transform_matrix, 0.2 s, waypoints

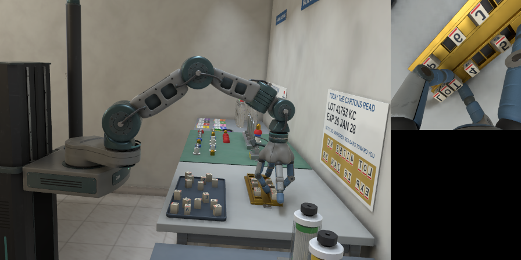R 683 40 37, 0 0 -100, 100 9 0, 17, tips 0 -18 158, 120 0 142, 0 18 158, -117 0 144. Base. Camera 570 -1082 437, -13 97 -19, 99 14 5
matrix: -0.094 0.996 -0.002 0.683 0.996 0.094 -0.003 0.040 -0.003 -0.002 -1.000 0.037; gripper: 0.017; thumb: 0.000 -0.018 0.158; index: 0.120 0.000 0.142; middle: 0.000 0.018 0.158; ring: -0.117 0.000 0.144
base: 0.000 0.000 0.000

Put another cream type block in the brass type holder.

matrix: -0.094 0.996 -0.001 0.683 0.996 0.094 -0.003 0.040 -0.003 -0.002 -1.000 0.038; gripper: 0.002; thumb: 0.000 -0.017 0.157; middle: 0.000 0.015 0.157
